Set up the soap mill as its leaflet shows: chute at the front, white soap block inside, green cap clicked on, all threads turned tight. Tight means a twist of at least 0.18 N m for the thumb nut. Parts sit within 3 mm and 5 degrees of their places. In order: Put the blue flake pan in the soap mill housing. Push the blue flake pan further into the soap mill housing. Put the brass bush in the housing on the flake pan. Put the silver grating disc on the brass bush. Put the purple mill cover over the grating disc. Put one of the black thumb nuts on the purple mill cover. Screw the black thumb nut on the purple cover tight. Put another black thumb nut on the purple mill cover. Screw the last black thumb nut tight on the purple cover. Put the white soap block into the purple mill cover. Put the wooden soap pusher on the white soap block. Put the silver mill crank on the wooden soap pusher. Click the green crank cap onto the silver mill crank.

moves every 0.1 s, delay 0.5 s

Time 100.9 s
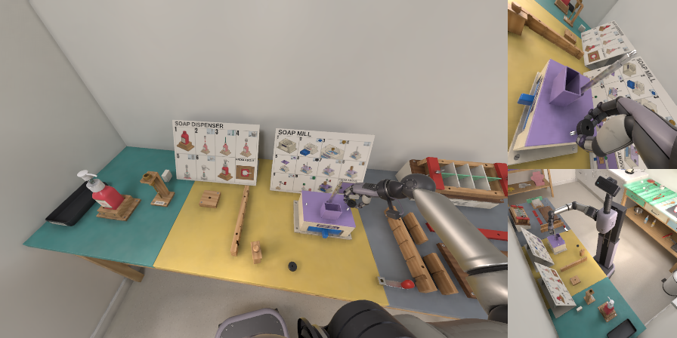C546 R590634336500600499433501574021t513522604i520556605m505556605r492536547e605589247 E488546

R499503500
R500505500
R500505500
hold
R499502500
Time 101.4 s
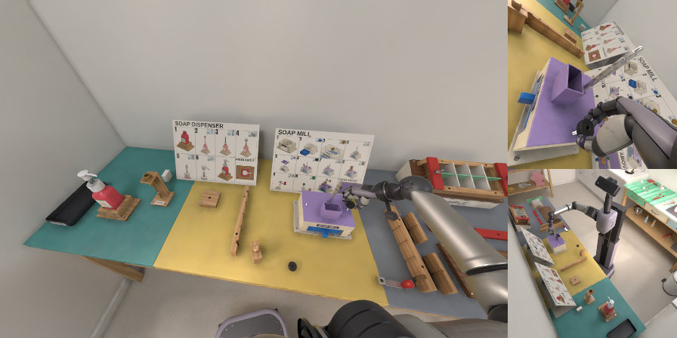C546 R590635336500600500433500574021t513522604i520556605m505556605r492536547e605589247 E488546

R499502499
R499503499
R499504500
R499504500
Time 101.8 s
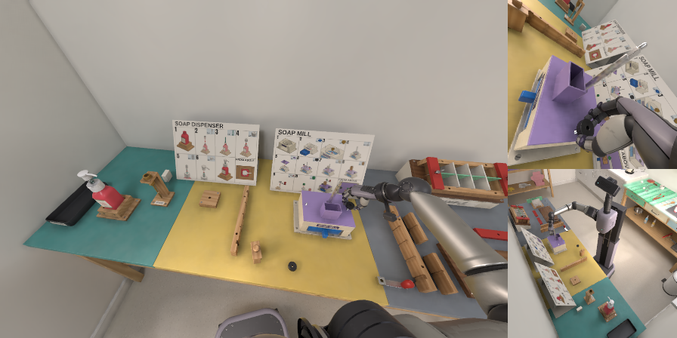C546 R590636336500600500433500574021t513522604i520556605m505556605r492536547e605589247 E488546

R499504500
Rt502514496i499492498
hold
hold
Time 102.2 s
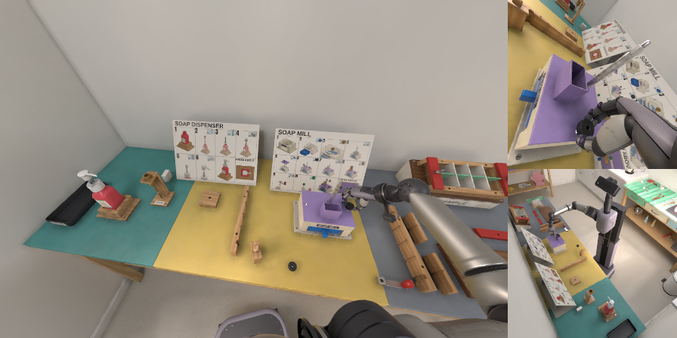C546 R590637336500600500433500574021t513522604i520556605m505556605r492536547e605589247 E488546

Rt502511497i499494498m500495498
Rt500504499i499498499m500498499
Rt500499500i500501500m500501500
Rt499498500i500502500m500502500
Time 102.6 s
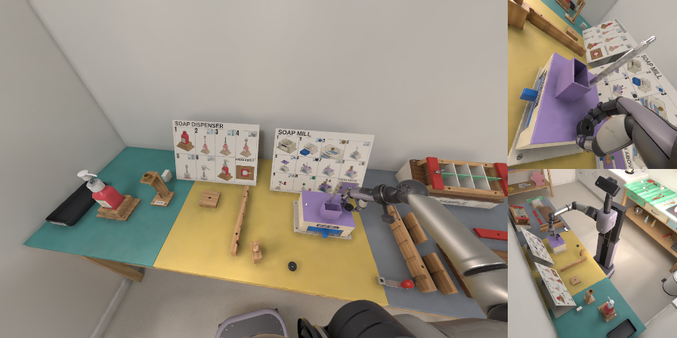C546 R590639336500600500433500574021t513522604i520556605m505555605r492536547e605589247 E488546

Rt500497500i500503500m500503500
Rt500497500i500504500m500504500
Rt500490500i500511500m500512500r500499503
Rt500489500i500511500m500512500r500499504
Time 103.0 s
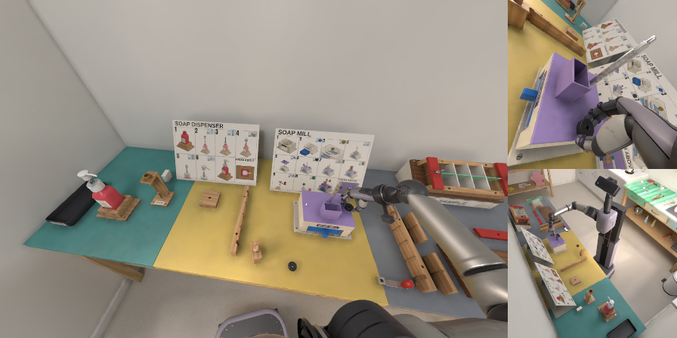C546 R590639336500600500433500574023t513521604i520557605m505556605r492536547e605589247 E488546

Rr500499504
Rr500499505
Rr500499504
Rr500499504
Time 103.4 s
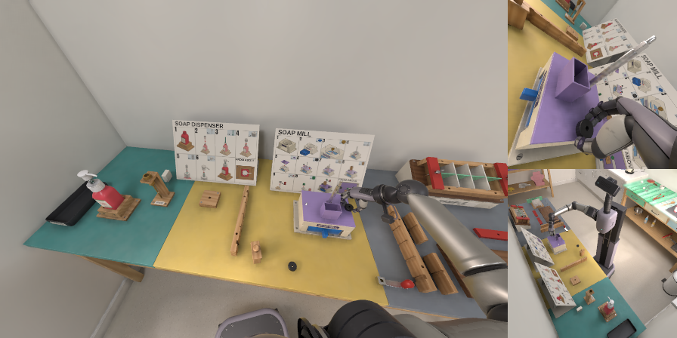C546 R590639336500600500433500574032t513517604i520562605m505561605r492536547e605589247 E488546

hold
R499500501500506500500e499504498
R499500502500513500500
R498500502500518500500
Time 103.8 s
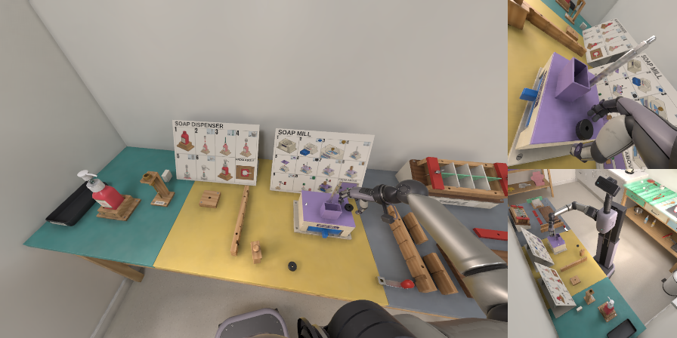C546 R590639336500600500433500574050t513508604i520570605m505570605r492534553e605589247 E488546

R498501502500519500500
R498501503500519500500
R498501503500520500500
R498501503500520500500
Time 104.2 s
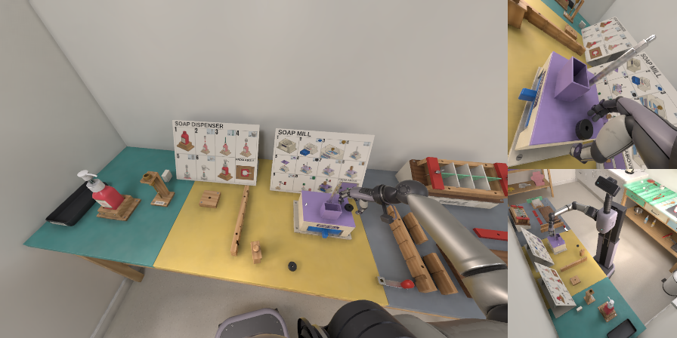C546 R590639337500600500438500578050t513508604i520570605m505571605r492534555e605590246 E488546

R498500503500520500500
R498500503501520500500
R499500503501519500500e499504499
R499500502501513500500
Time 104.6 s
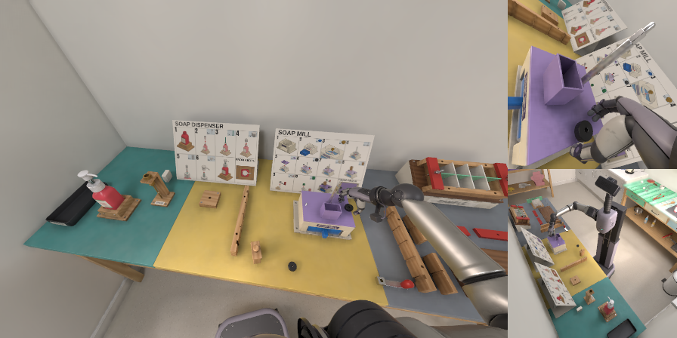C546 R590640338500600499458501591050t513508604i520570605m505571605r492534555e605591244 E488546

R499499501500507500500
hold
hold
hold
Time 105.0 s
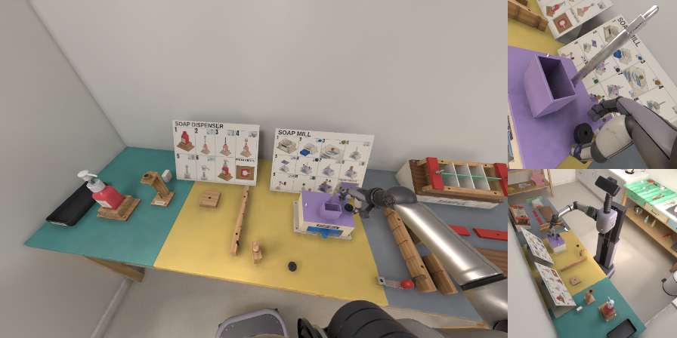C546 R589640339500600500481500598050t513508604i520570605m505571605r492534555e605591243 E488546

hold
hold
R499500499
R499501499
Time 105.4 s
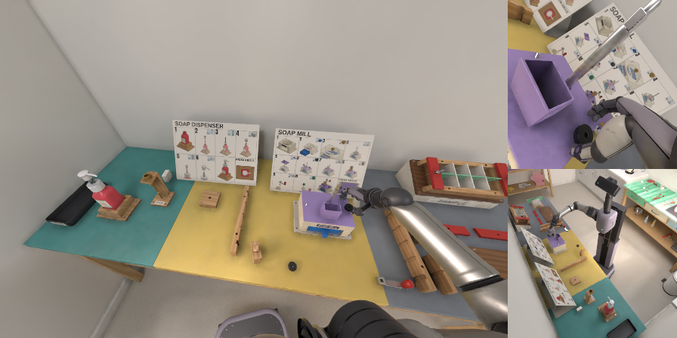C546 R589640339499600500487500599050t513508604i520570605m505571605r492534555e605591243 E488546

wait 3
R492499504500500499500
R487499509
R485498513
R487498516
R493498518t501505500
R499499518t500508500
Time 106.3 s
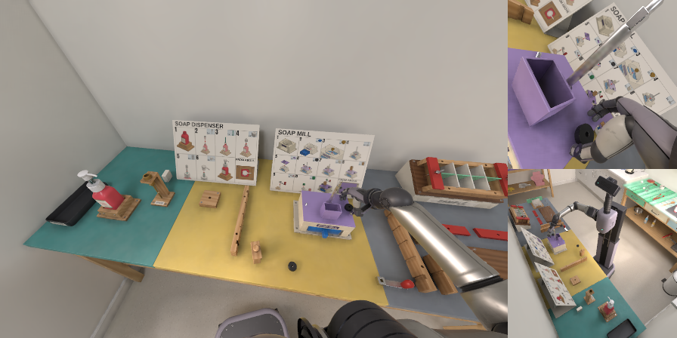C546 R589640339500600500487500599050t513508604i520570605m505571605r492534555e605591243 E488546

R507499516t498509500
R512499512t496509500
R517500506t494506500
R518501499t493502500
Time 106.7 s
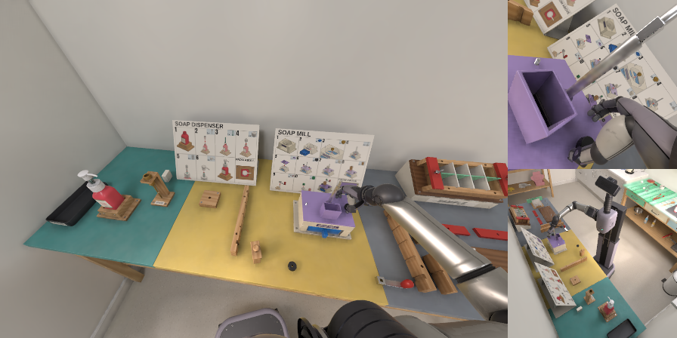C546 R585640343500600500487501599056t514502604i520570605m505571605r492534555e605587249 E488546

R516500492t493499500
R512500486t495496500
R505500483t497494500
R498499482t499493500
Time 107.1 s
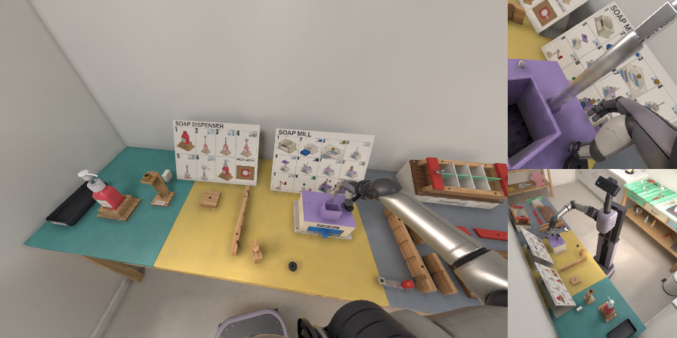C546 R587640348500600500488500599046t517512604i520570605m505571605r492534555e606584253 E488546

R491500484t501492500
R487500488t503492500
R483499494t506494500
R481499500t508497501
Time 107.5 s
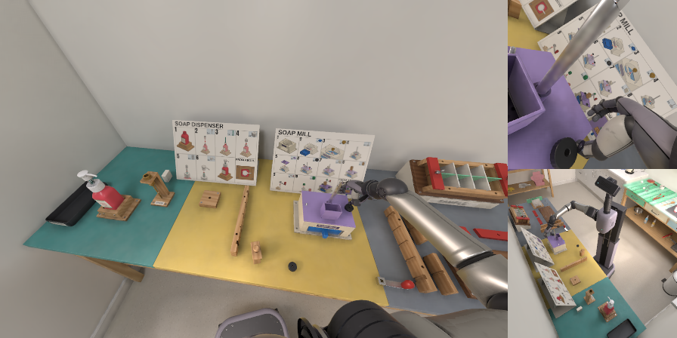C546 R592640345500600500487500599044t509514604i520570605m505571605r492534555e605587248 E488546

R483499507t509500501
R487499513t508503501
R493499517t505506501
R500499517t502506500
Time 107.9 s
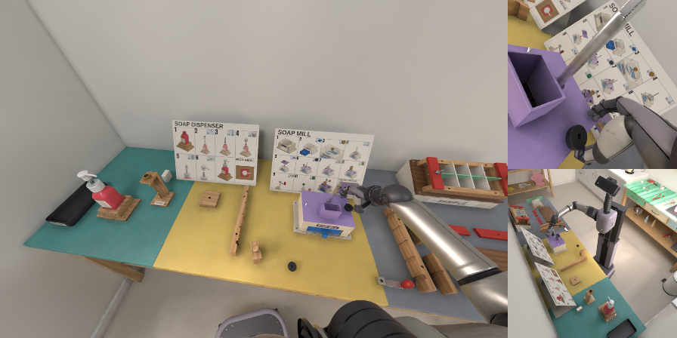C546 R590640341500600500487500599051t506507604i520570605m505571605r492534555e605590244 E488546

R506499515t499506500
R512499511
R515499505t495504500
R517500499t493502500
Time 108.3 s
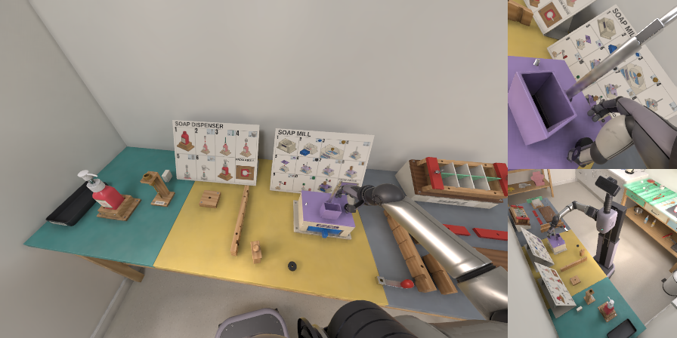C546 R585640343500600500487500599056t515502604i520570605m505571605r492534555e606587249 E488546

R515501492t492500500
R512501486t492497500
R506501482t494493500
R499501480t496491500
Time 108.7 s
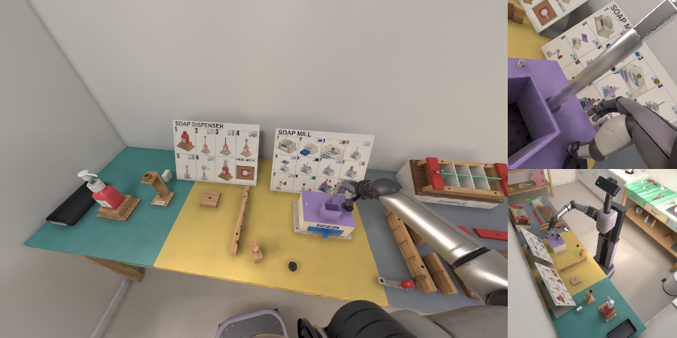C546 R587640348500600500488500599048t519509605i520570605m505571605r492534555e606584253 E488546

R492500483t500490500
R486500487t502491500
R483499494t504493500
R481499499t506496500
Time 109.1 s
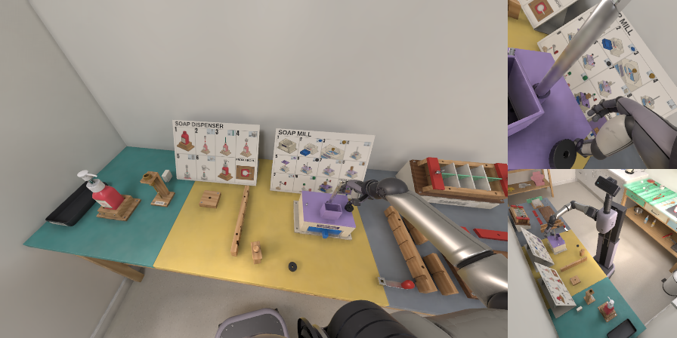C546 R592640346500600500488500599042t511516604i520570605m505571605r492534555e605587248 E488546

R483499506t508500500
R486499512t508503501
R492499516t507505500
R499500518t504507500
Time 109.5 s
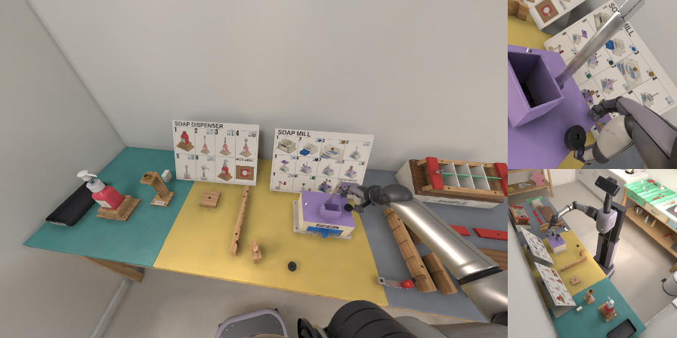C546 R590640341500600500487500599052t506506604i520570605m505571605r492534555e605589245 E488546

R506500516t501509500
R512500512t498508500
R515499505t495507500
R517500499t493504500
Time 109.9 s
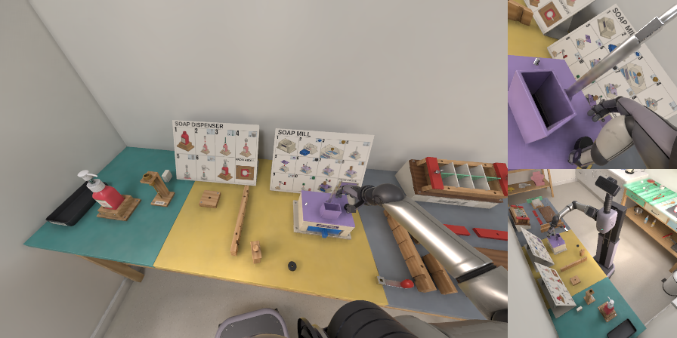C546 R585640343500600500487500599057t514501604i520570605m505571605r492534555e605587249 E488546

R515500492t492501500e500511487
R513501486t492497501e499516485
R506501482t493494501e499516481
R499501481t496491501
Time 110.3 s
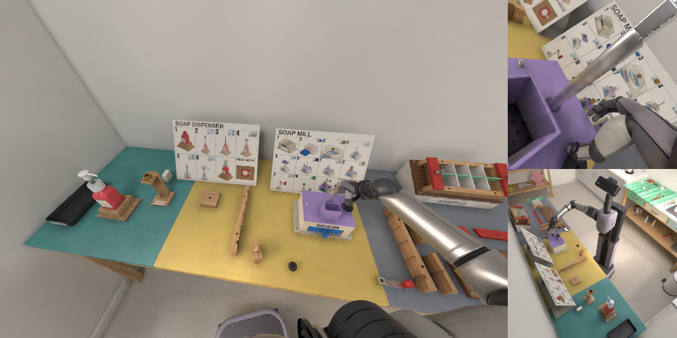C546 R587640348500600500488500599049t520509604i520570605m505571605r492534555e606584253 E488546

R491500483t499490500
R486499487t502491500
R483500493t505492500
R481499500t507496500
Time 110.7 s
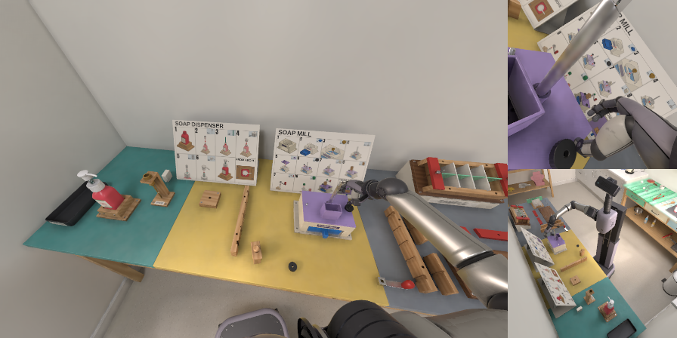C546 R592640345500600500488500599042t511516604i520570605m505571605r492534555e605588248 E488546

R483499507t508499500
R486499512t508503501
R493499516t507505501
R499499518t504507500
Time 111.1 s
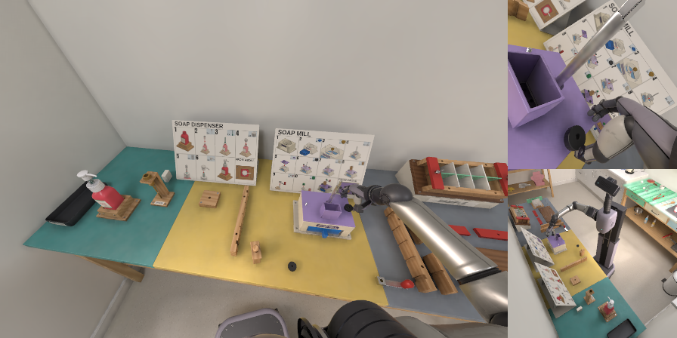C546 R590640341500600500487500599051t505506604i520570605m505571605r492534555e605590244 E488546

R506500516t501509500
R511500512t498510500
R515500505t495508500
R517500498t493505500
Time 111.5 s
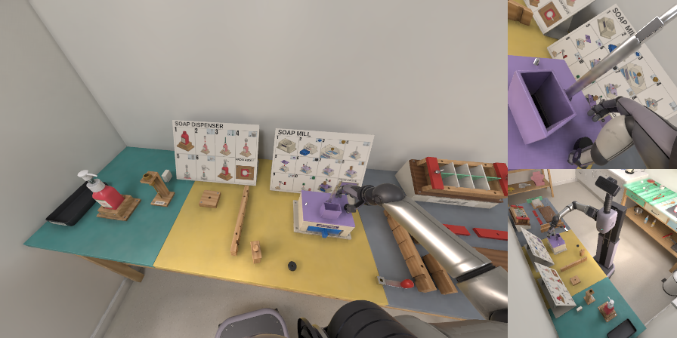C546 R585640343500600500487500599058t514500604i520570605m505571605r492534555e605587249 E488546

R516500492t492502500
R512500486t492498500
R505501483t493495500
R499501481t496492500
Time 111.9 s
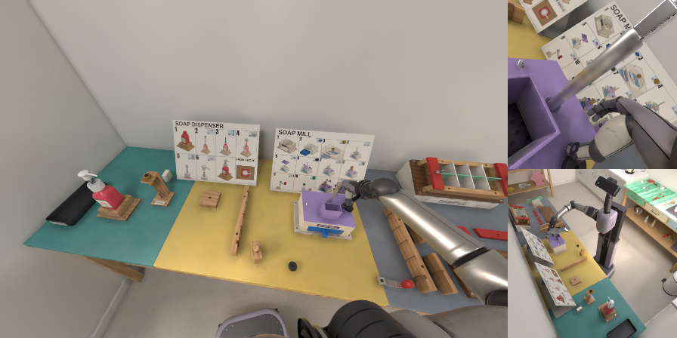C546 R587640348500600500488500599049t520509604i520570605m505571605r492534555e606584253 E488546

R492501483t499490501
R488500486t502489501
R488499491t504491501
Rt507494500
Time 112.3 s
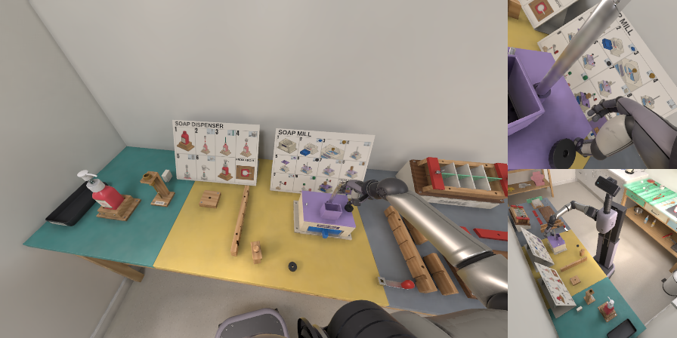C546 R592640346500600500488500599041t512517604i520570605m505571605r492534555e605587248 E488546

Rt508498500
Rt507501500
hold
R499500500t503503500
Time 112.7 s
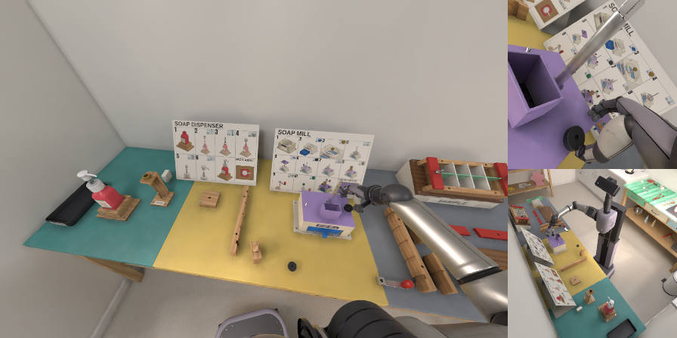C546 R590640341500600500487500599051t505507604i520570605m505571605r492534555e605590244 E488546

R494501501t502504500
R488501503t501505500
R486500508t500505500
R488499513t500506500
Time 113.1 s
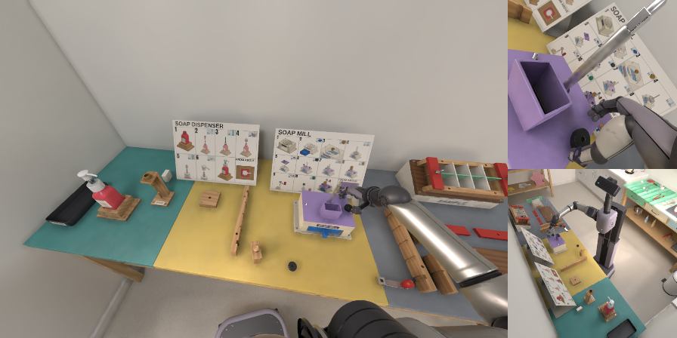C546 R589640340500600500487500599055t513503604i520570605m505571605r492534555e605590244 E488546

R494500516t499506500
R500499517
R507499516t497507500
R512499512
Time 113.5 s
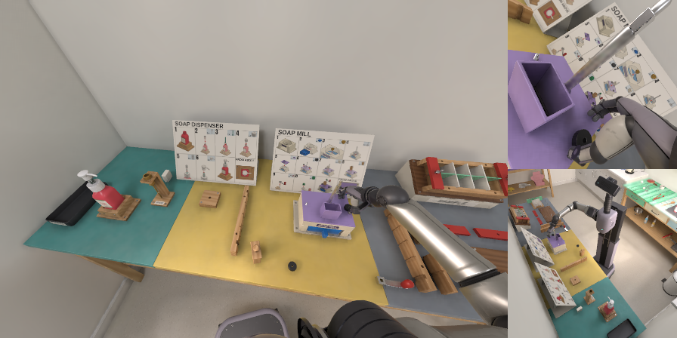C546 R587640341500600500487500599054t515504604i520570605m505571605r492534555e605589246 E488546

R516500506t494504500
R517500499t493501500
R515500492t493499500
R512500486t494496500
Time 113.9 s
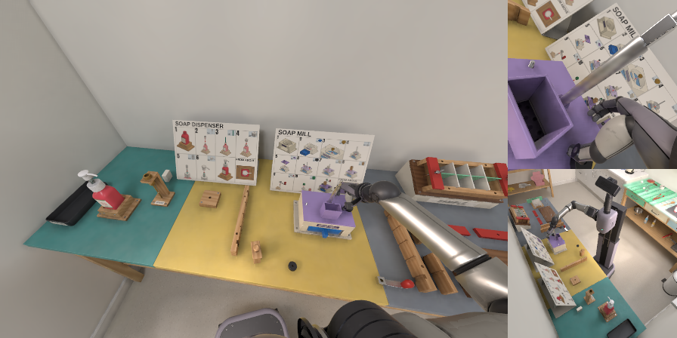C546 R585640346500600499487501599051t517507604i520570605m505571605r492534555e606585252 E488546

R505500483t496494500e499516480
R499500483t499494500
R492499485t501493501
R487499489t502495501
